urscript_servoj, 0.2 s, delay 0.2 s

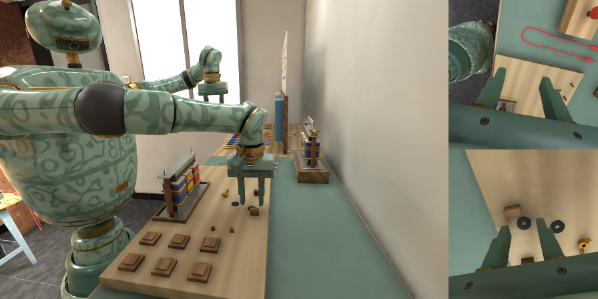R joints 100 7 -105 56 127 -93 -15, 602 -61 55, 0 1 -100, -100 -1 0, 37. L joints 120 63 -91 117 150 -125 10, 419 289 238, 1 -1 -100, 100 1 1, 48. Torso joints 294. Base. Camera 665 -562 348, -24 93 -29, 97 23 -7
servoj([1.7414, 0.1243, -1.8377, 0.9728, 2.2216, -1.6155, -0.2667]) # right
rq_move(170) # right
servoj([2.0972, 1.0972, -1.5962, 2.0352, 2.6256, -2.1837, 0.1709]) # left
rq_move(143) # left
set_torso([0.294])
set_base([0.000, 0.000, 0.0000])

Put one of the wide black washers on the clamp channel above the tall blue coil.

servoj([1.7215, 0.1220, -1.8388, 0.9676, 2.2005, -1.5971, -0.2742]) # right
